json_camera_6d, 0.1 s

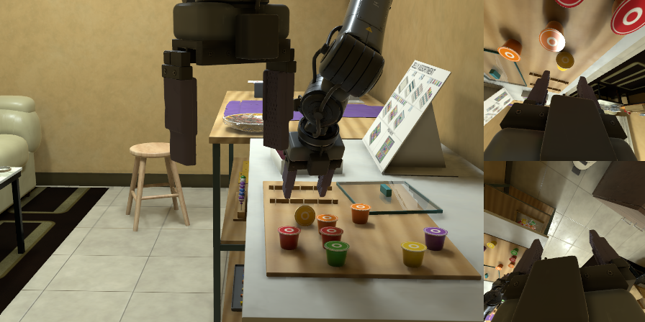R -9 -17 531, -1 97 24, -80 14 -58, 94. L 117 51 1077, -9 72 69, -99 4 -17, 56. Base. Camera 389, 1 -97 -24
{"right": {"position": [-0.009, -0.017, 0.531], "rotation": [0.598, 0.197, -0.777, -0.802, 0.139, -0.582], "gripper": 0.094}, "left": {"position": [0.117, 0.051, 1.077], "rotation": [0.146, 0.690, -0.709, -0.985, 0.037, -0.166], "gripper": 0.056}, "base": [0.000, 0.000, 0.000]}

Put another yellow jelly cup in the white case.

{"right": {"position": [-0.009, -0.017, 0.531], "rotation": [0.598, 0.197, -0.777, -0.802, 0.139, -0.582], "gripper": 0.094}, "left": {"position": [0.117, 0.055, 1.078], "rotation": [0.148, 0.689, -0.710, -0.985, 0.039, -0.167], "gripper": 0.056}, "base": [0.000, 0.000, 0.000]}
